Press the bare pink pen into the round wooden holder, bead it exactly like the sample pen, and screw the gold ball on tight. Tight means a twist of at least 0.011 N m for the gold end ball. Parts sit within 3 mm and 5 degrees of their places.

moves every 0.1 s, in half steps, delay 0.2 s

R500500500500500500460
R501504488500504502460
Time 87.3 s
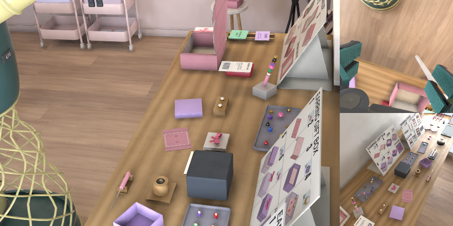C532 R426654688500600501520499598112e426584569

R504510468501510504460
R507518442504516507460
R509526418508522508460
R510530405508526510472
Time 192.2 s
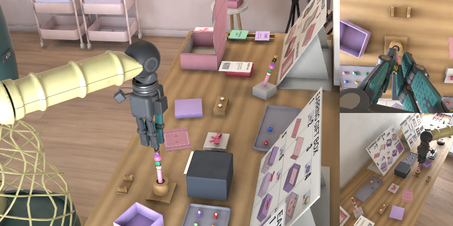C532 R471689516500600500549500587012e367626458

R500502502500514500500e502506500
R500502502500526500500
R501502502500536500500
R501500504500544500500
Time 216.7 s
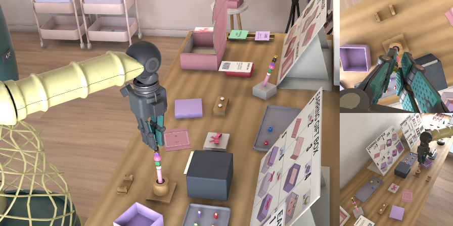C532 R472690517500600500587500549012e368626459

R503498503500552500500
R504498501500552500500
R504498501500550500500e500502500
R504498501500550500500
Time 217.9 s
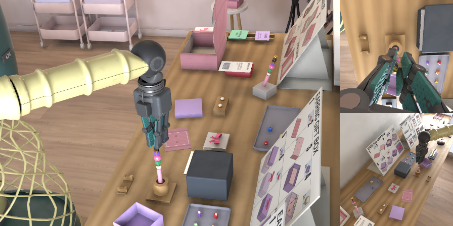C532 R475690517500600500580500440012e370624460

R502500499500552500500
R502500499500552500500
R501498496500552498500e500500500
R501498496500552498500
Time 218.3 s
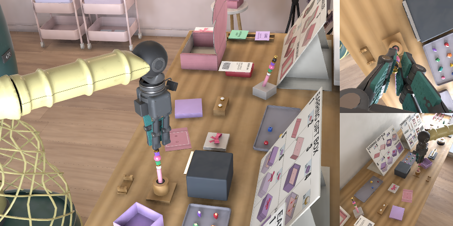C532 R476690517500600500546500411012e371623461

R501500496500552500500
R500500498500552500500
R500498498498550500500e500500500
R499498496498550500500
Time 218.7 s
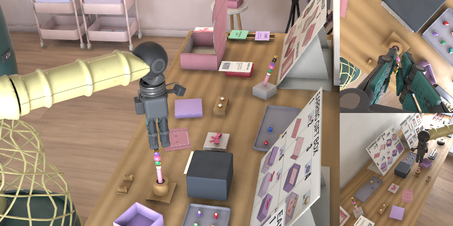C532 R476690516500600500512500401012e371623460

R499500496500552500500
R499500498500552500500
R499498498500552500500
R499498498500552498500
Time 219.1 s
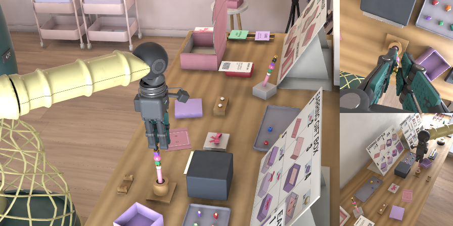C532 R476690514500600500467500405012e370622460

R497500497500550498500e495504497
R497500497500546500500
R498500500500538500500
R498498500500528500500
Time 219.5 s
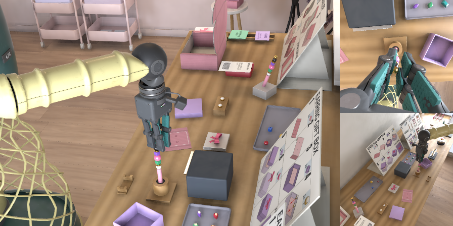C532 R475690514500600500437500422012e369622460

R498498500500518500500
hold
R500500502
hold
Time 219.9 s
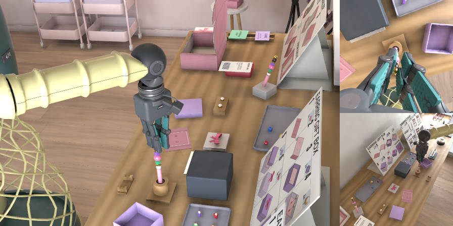C532 R475690513500600500421500439012e369621460

hold
hold
R500498502500500500516
hold
hold
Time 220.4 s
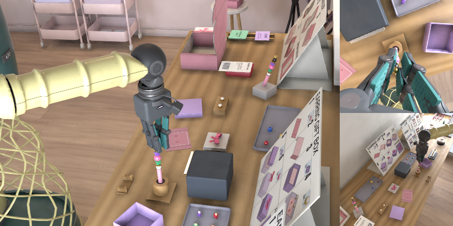C532 R475690513500600500421500439012e369621460

R500500500
hold
R498486501
R493466502
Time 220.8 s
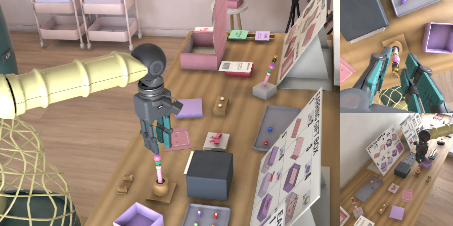C532 R475690513500600500421500439028e369621460

R486462507495494495500
R477476509489486485500
R471490509485480480500
R467496508483478477500
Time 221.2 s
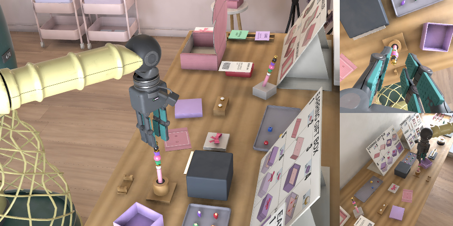C532 R473684514504600498423501436028e367619459

R466500510484478475500
R468504511484478475500e450516477
R473510510483478477500e457518481
R475522508485478478500e461522484
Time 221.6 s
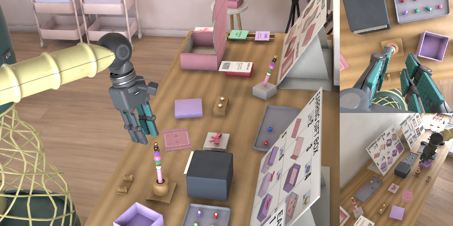C532 R465684516526596486437506423028e354620453

R479538509486478476500
R485556509484478475500
R490570506483478477500
R497574505485478478500
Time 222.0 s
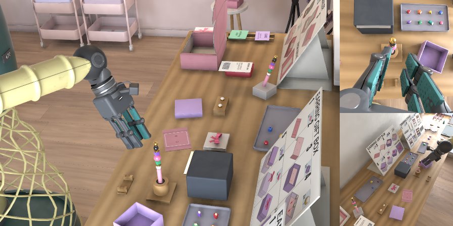C532 R461690518543588481450506414028e348624451

R499572504486478476500
R499568504485480478500
R501554502488484482500
R508538500493490488500
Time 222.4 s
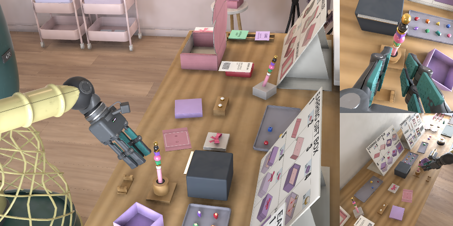C532 R460708519563575480468501405028e343633448

R513526499498494493500
R517520496
R520516495
R520514495
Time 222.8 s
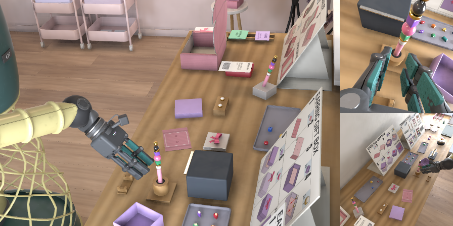C532 R462714518568571481473500404028e343636448

R520510495
R517510496e512506503
R513508499e508510502
R507504498
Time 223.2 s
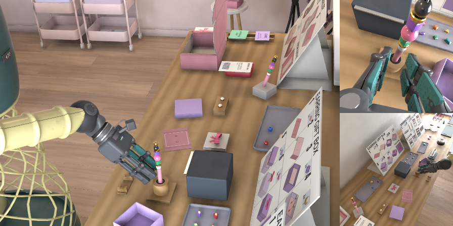C532 R467717517568571481473500404028e346637449

R502500499
R502498500
R501498502500500500472
hold
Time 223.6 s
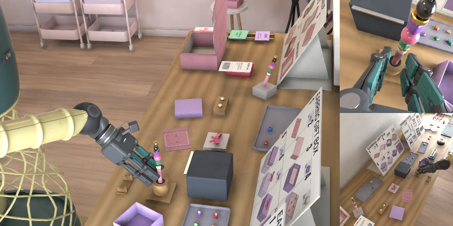C532 R468718517568571481473500404028e347638449

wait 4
R500500500
R500502500
R500506500
R500508502
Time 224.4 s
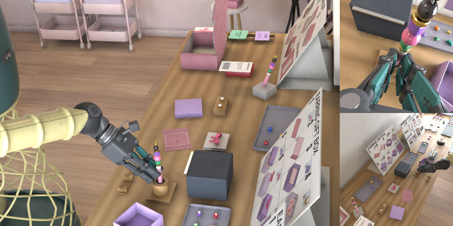C532 R468718517568571481473500404011e348638449

R500510502
R498508500500500502500
R500500500500500500500
hold
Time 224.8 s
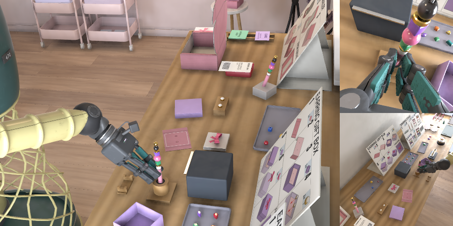C532 R468718517569570481473500404011e348638449

R500500500500500502500
hold
hold
hold
R498500500500500502517
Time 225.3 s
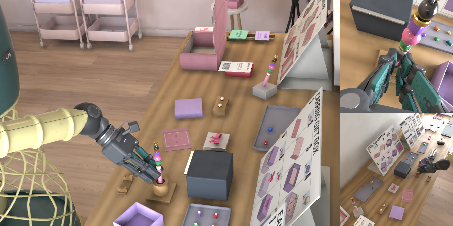C532 R468718517568570481473500404011e348638449

hold
hold
hold
R497496503
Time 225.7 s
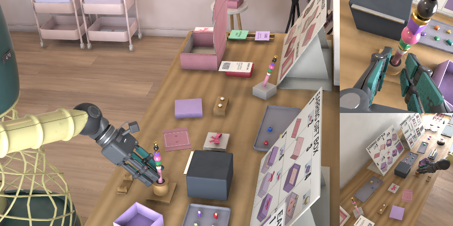C532 R468718516568571481473500404028e348638449

R482488508
R466474510
R462452511502500507500
R469434509506500518500
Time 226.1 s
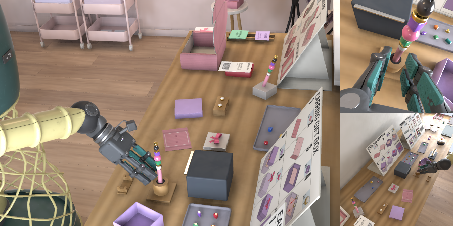C532 R465717517568571480473500404028e346638449

R485422502508502527500
R499414498508502533500
R505410497510500535500e518452511
R511416497510500535500e528458513
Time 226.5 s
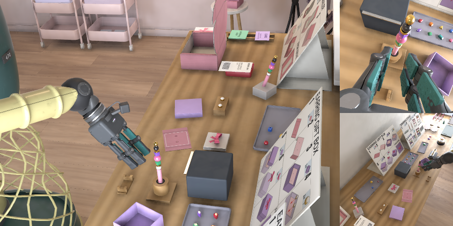C532 R460702518557581484472500404028e341631448

R520436495510500535500
R530456495510500535500
R538474495510500535500
R541486494508500533500
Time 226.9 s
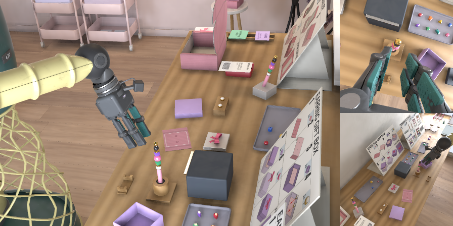C532 R463686517534594490473500404028e346622451

R543494492509502531500
R541500494507502529503
R530504495505500522503
R519508499504500516496
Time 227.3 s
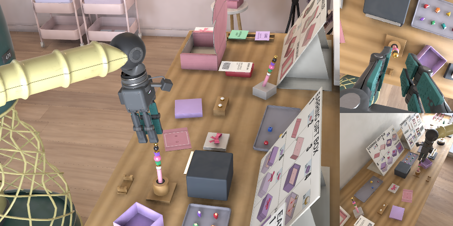C532 R472683515510599498472500404028e361616457

R509514498
R506520500
R504524501
R501520502
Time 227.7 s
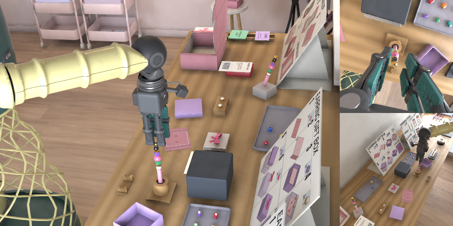C532 R476687514500600500472500404026e370616461

R498510501
R498502500
hold
hold
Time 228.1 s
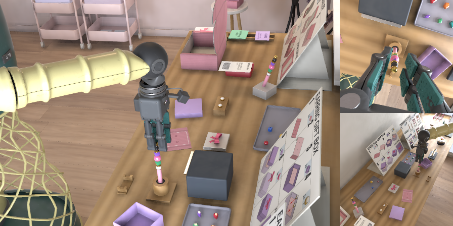C532 R476690514500600500472500404026e370617461

R500500506500480502500
R500498508500456502500
R500498508500436500500e500510498
R498500508500420500500e500510498
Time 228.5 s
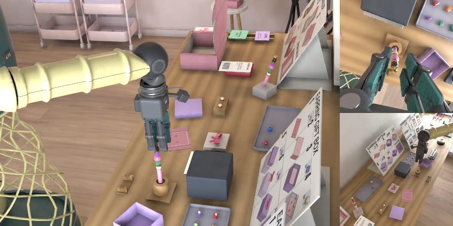C532 R476690515500600500483500401026e370617461

R496500507500408500500e500510498
R498498510500402500500e500510498
R496500509500398502500e499508498
R492500508500398502500e499508498
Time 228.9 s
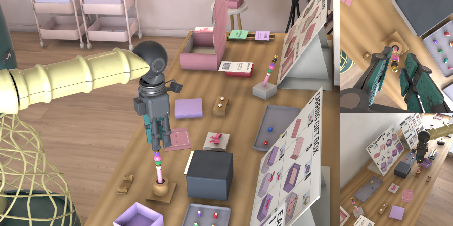C532 R475689516500600500545500411026e371619461

R492498506500398500500
R493498504500398500500
R491500502500398502500
R491500502500398502500
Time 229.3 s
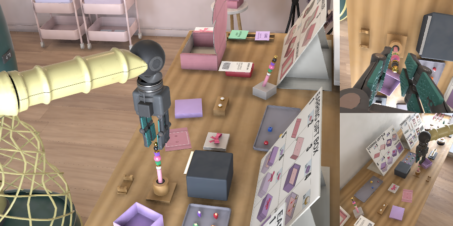C532 R474690518500600500595500469026e370621461

R492500500501404502500e493512494
R492498498502414500500e493514494
R495500497500432500500e497508497
R497500497500450500500
